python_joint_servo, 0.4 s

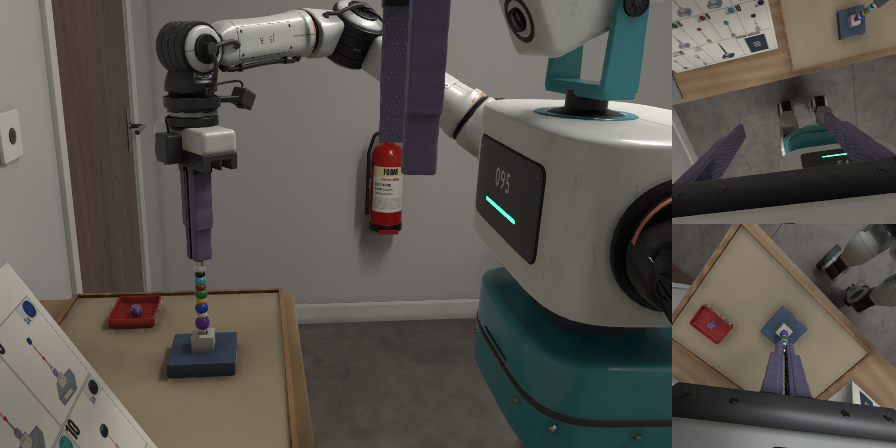R joints 126 27 -118 84 -57 84 10, 498 -151 176, 0 0 -100, -62 79 0, 4. L joints 155 33 -102 101 -32 104 -111, 277 126 370, 0 0 -100, 0 -100 0, 128. Torso joints 350. Base. Camera 361 628 453, -5 -95 -29, -100 5 2
right.servo_j([2.196, 0.463, -2.062, 1.472, -0.997, 1.470, 0.173])
right.gripper.move(0.004)
left.servo_j([2.712, 0.569, -1.785, 1.755, -0.553, 1.815, -1.930])
left.gripper.move(0.128)
torso.move(0.350)
base.move(0.000, 0.000, 0.000)

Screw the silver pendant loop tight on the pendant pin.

right.servo_j([2.251, 0.430, -2.147, 1.472, -0.934, 1.428, 0.726])
right.gripper.move(0.023)
left.servo_j([2.712, 0.570, -1.785, 1.757, -0.553, 1.814, -1.930])
